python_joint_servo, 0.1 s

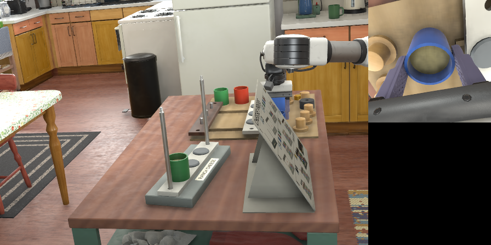R joints -35 100 98 122 86 78 3, 614 -172 918, 0 0 -100, 100 2 0, 61. Torso joints 679. Base. Camera 530 1575 1501, 22 -92 -31, -98 -20 -10
arm.servo_j([-0.614, 1.739, 1.714, 2.125, 1.503, 1.363, 0.057])
arm.gripper.move(0.061)
torso.move(0.679)
base.move(0.000, 0.000, 0.000)

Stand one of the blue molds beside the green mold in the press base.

arm.servo_j([-0.616, 1.746, 1.701, 2.127, 1.490, 1.370, 0.059])
arm.gripper.move(0.057)
